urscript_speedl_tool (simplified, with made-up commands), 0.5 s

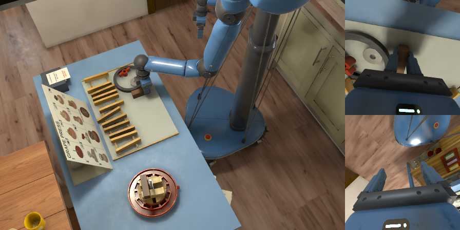R 131 1466 1423, 0 100 0, -7 0 -100, 94. L -170 1534 1067, 0 100 0, 40 0 -92, 26. Base. Camera 2355, -2 86 51, 100 2 0

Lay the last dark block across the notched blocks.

right: speedl(in_tool([0.000, 0.000, 0.000, 0.00, 0.00, 0.00]), a=5)
right: rq_move(0)
left: speedl(in_tool([-0.020, 0.087, -0.061, 0.00, -0.01, -0.28]), a=5)
left: rq_move(255)
set_base([0.000, 0.000, 0.000])
